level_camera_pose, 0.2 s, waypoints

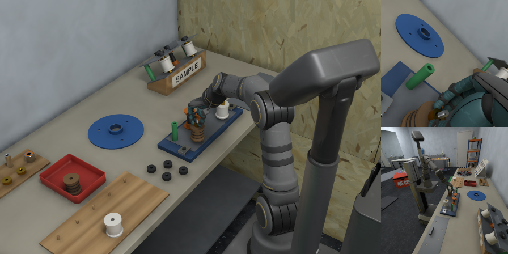R 6 915 1219, 0 100 0, -70 0 72, 13, tips 13 27 104, 20 53 106, 6 53 105. Base. Camera 1012, -1 61 79, 100 2 0
R501729555500600500430500572013t500500500i500500500m500500500 B500500500

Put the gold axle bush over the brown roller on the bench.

R501723555500600500430500572000t501510497i499494499m500495498
